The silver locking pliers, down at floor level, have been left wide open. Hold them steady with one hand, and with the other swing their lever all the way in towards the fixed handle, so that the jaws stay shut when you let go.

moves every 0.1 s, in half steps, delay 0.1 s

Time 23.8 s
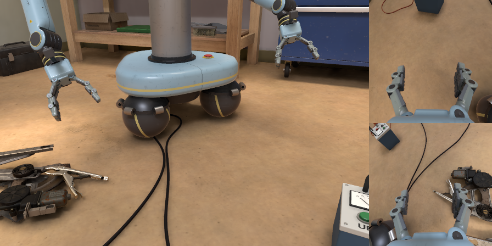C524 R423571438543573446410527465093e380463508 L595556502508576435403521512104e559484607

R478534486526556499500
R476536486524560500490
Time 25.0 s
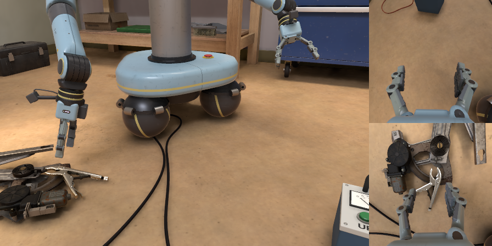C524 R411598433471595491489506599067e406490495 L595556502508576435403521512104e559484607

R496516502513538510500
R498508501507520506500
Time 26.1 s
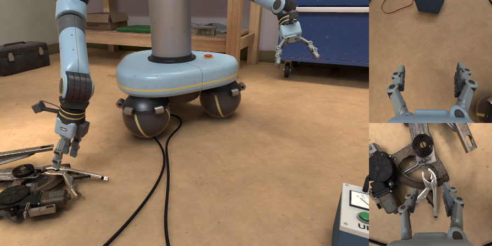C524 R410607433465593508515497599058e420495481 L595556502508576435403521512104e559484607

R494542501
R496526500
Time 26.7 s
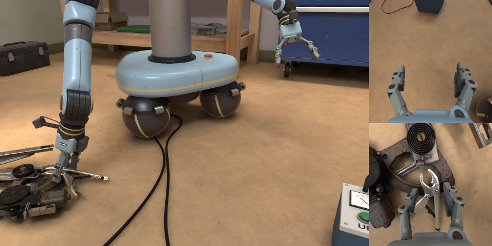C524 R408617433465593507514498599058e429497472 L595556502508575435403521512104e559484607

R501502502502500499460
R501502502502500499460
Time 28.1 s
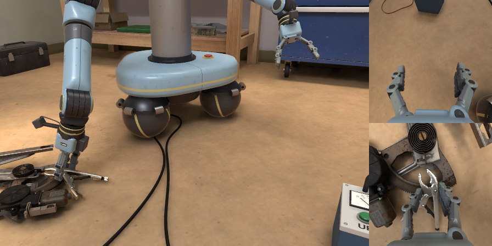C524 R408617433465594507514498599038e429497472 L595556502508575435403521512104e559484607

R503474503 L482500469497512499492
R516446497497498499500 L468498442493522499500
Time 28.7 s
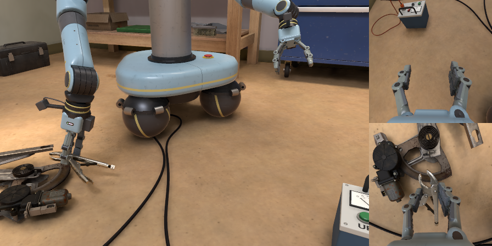C524 R416602432470595497502504600038e416495487 L584556484493570429410525534083e553493593

R605448484469446470500 L440498400488538499483
R619456482468446473500 L440500400488540499500
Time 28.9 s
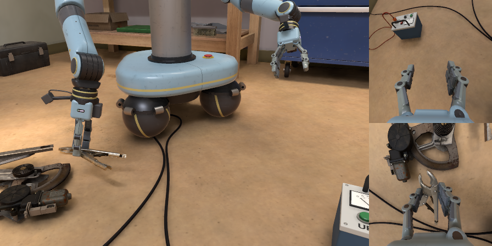C524 R426596431482597481483516597038e411492496 L578556473484567428415528545072e549497583

R630460481468448473500 L439500402488540499482
R635466483471450474500 L439502402488540499500
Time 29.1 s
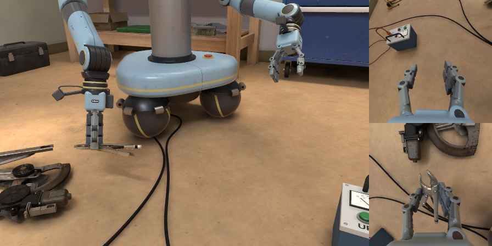C524 R438592429496595469467528590038e410491502 L572556463474564428423531555060e547500573

R638472484473454475500 L438502405489542496480
R639476484475456478500 L438504405489542496500
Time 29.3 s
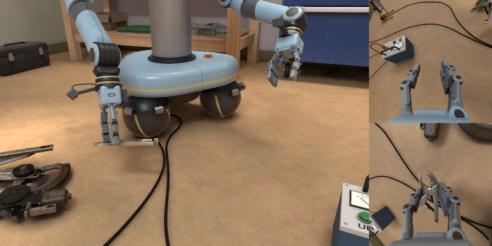C524 R452589427510591460456540580038e413492506 L566557453465562430431534564048e546501562

R641478483477460478500 L436504406488544497478
R639482484478462479500 L435506409485548496500
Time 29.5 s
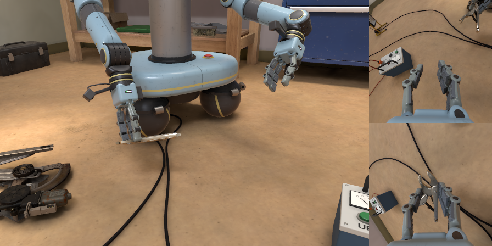C524 R466587426523586455448550569038e419494509 L559557443455559433442538572034e547501550

R639484484478464481500 L437510412485550496478
R640486485480466480500 L438512420487552495500
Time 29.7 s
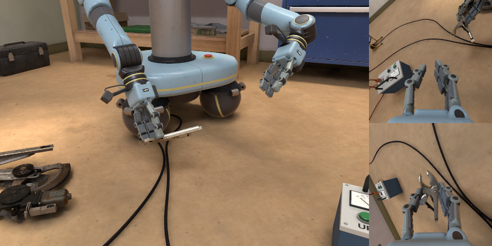C524 R481586424535581453443558558038e425496509 L552558433445556439456543579020e549500538

R638488486483468481500 L442512434487552495485
R624490488484470483500 L447518451489540496500
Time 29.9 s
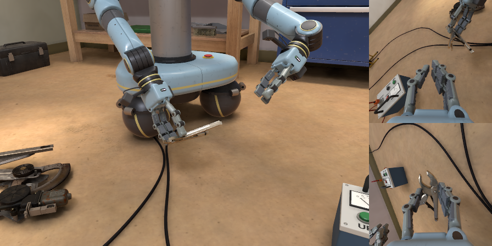C524 R495585423545575452441566547038e433499508 L546559425435554447472548583004e553496525

R607492489485476487500 L455524468494526496500
R577494492489482490500 L467524491497512497500
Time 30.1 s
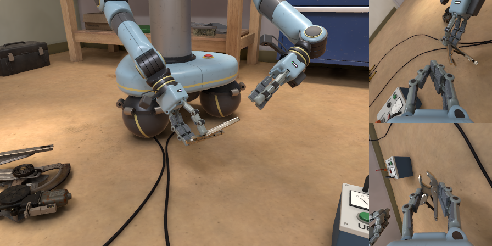C524 R507585422554570453440571537038e441500506 L540561420428553454483551584000e559490512

R550494495495490494500 L482518508499504498500
R523496498498494496500
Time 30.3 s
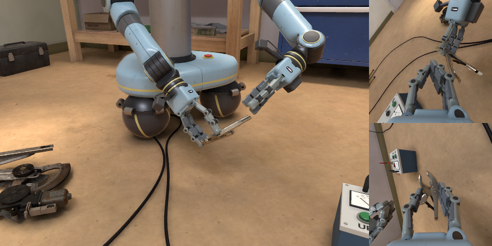C524 R514584421558567454440574531038e446501503 L537564419427552456487553584000e561486506

L500504504
hold
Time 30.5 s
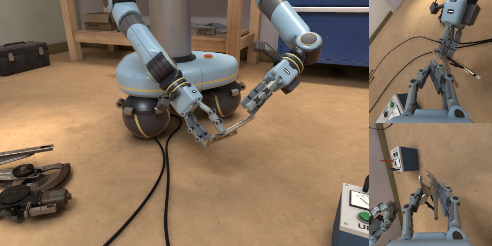C524 R516584421559566454440574530038e448501502 L537564420427553456487552584000e560487507

R500496500
L501500502
R501496502505496496500 L502502504
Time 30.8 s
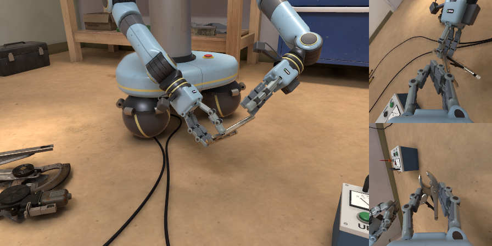C524 R516584421559566454440574530038e448501502 L537565420427553456487552584000e560487507

R502496504510490493500 L504504509501500502500
R502496504516482491500 L507506515
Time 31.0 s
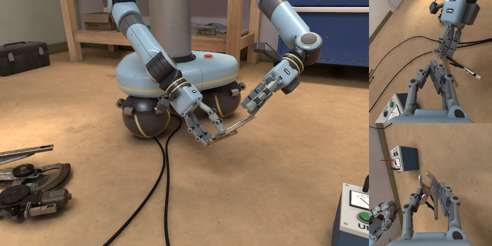C524 R516584421560566456440574531038e447501502 L537565421427553456487552584000e560487507

R502494505518478492500 L508508523500502504500
R501492506518480492500 L507510525498502505500
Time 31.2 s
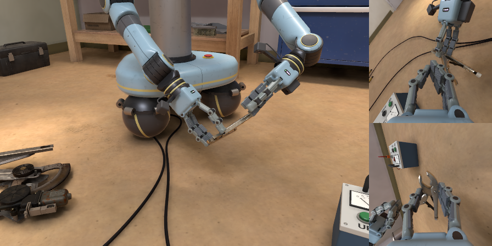C524 R517584421564567463441574531038e446502499 L538566422427553456487552584000e561487508

R501492506515484493500 L508512527498502505500
R501494502508492494500 L503514527498502505500
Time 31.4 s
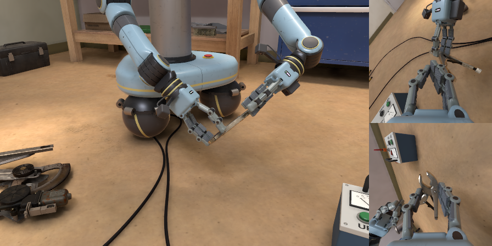C524 R517583422569567472440574531038e444502495 L539567425426551456486552584000e562488509

R501498502 L501514528500502504500
L494514527500500504500
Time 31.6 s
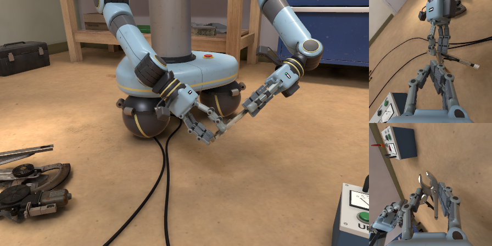C524 R517583422571567477441574532038e444502493 L539568427425549457486552584000e563488509

L492516526
L487518525
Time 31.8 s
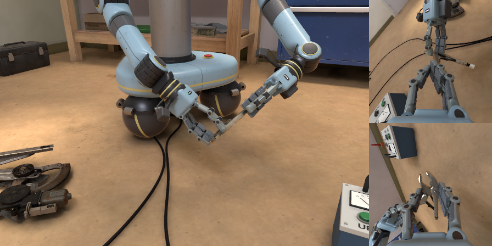C524 R517583423571567477440574532038e444502493 L539570430424548457485552584000e563489511

L486518524
L484520523
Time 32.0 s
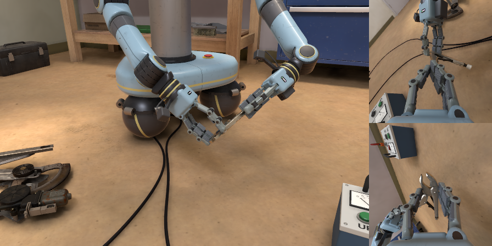C524 R517583422571567477440574531038e444502493 L538572433424548456485552584000e562490513

L482520519
L480520518
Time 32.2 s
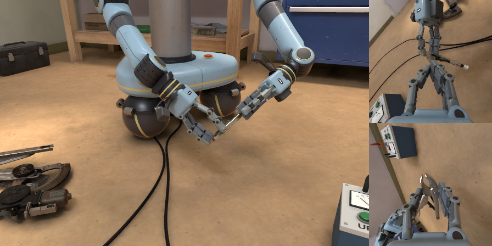C524 R517583423571567477440574531039e444502493 L537574435424548456485552584000e562491514

L482518514
L487512510
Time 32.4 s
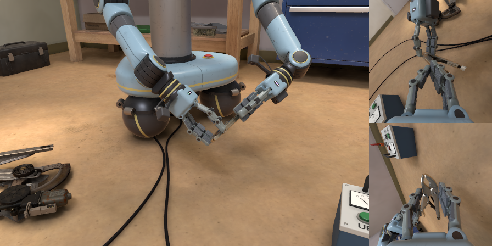C524 R517583422571567477440574531039e444502493 L535576436424548456485552584000e561491514

L494506505
hold
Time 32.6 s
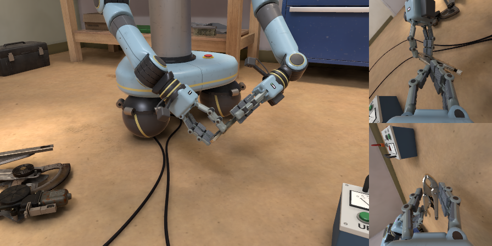C524 R517583422571567477441574532039e444502493 L533577438424548456485552584000e562491513

hold
hold
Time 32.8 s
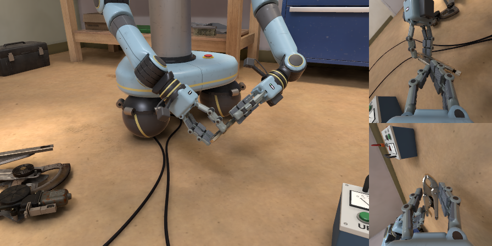C524 R517583422571567477441574532039e444502493 L533578438424548456485552584000e561491513

hold
R498498501 L511488500
R496498500498502501500 L523476498
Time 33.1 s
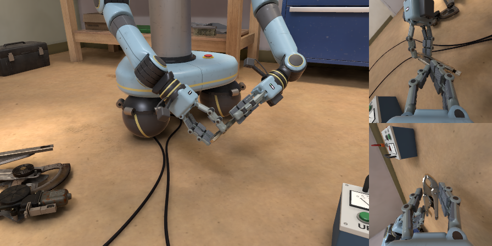C524 R517583422571567477441574532039e444502493 L533577438424548457485552584000e561491513

R489498500494504501500 L542464501
R478500501489508500500 L554456504500500500521
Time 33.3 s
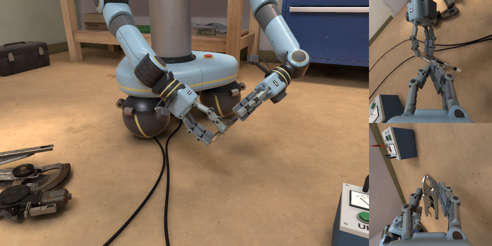C524 R516583422570567476441574531039e444502494 L536575438424548457485552584000e560492516

R455504503484514503500 L563454509
R432508504481518506500 L562456512500500500540
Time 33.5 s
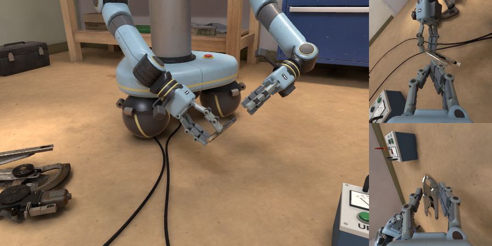C524 R514584422569566470441575530039e442501496 L542570439424548457485552584001e560494521

R407512507483520510500 L561462514498500501536
R390516508487520515500 L558466516498500501540
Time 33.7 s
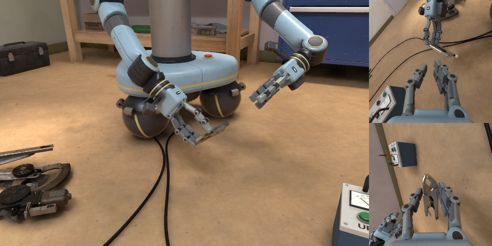C524 R506585423565565461441575529039e439501500 L549566440424549457485552584024e562496524

R379518508489520516500 L551472517501500502531
R375520510494520516500 L544476515501500502538
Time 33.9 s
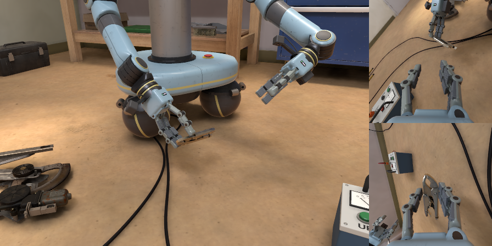C524 R494587423558567453439573530039e433499504 L555562442424548457485552584052e564496527

R373522511500520515500 L534480513
R373524511506520513500 L527486512498500501530
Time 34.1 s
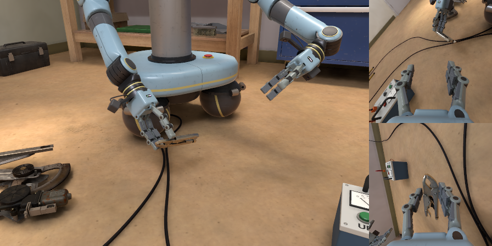C524 R480589424550569448437570533039e426497506 L559560443424548457485552584081e567497529

R374526513511520510500 L518490507
R372528513517522510500 L511494506
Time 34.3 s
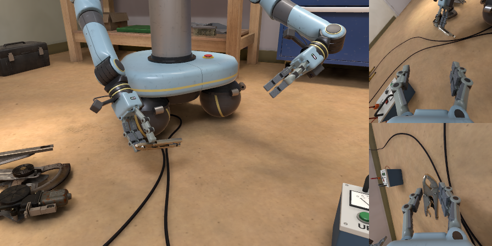C524 R467592425543573447437567539039e420495507 L562559444424548457485552584094e568497530

R374528513521528508500 L505496502
R374530513522532505500
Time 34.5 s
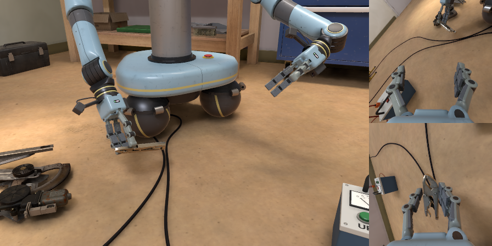C524 R454594427537577448438562548039e414492506 L563558445424548457485552584104e569497531

R379532513524538505500
R382532511526542504500
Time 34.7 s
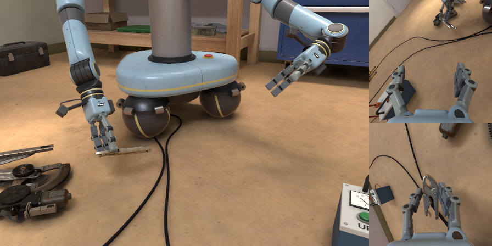C524 R442598428529582451443556560039e409490505 L563558445424548457485552584104e569497531

R393532511529546502500
R402534511534548502500
